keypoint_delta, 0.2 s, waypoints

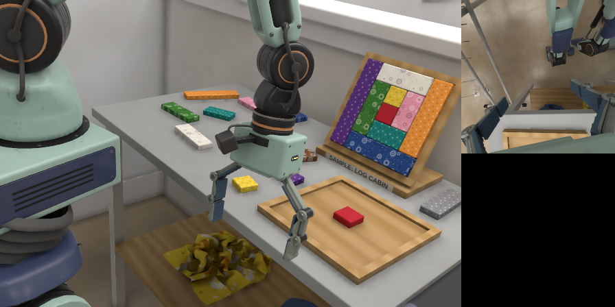R 69 448 608, -8 99 -15, -77 3 64, 138. Base. Camera 521, 4 44 90, 100 -8 0

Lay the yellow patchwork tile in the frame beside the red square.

R516504546565485548507511434
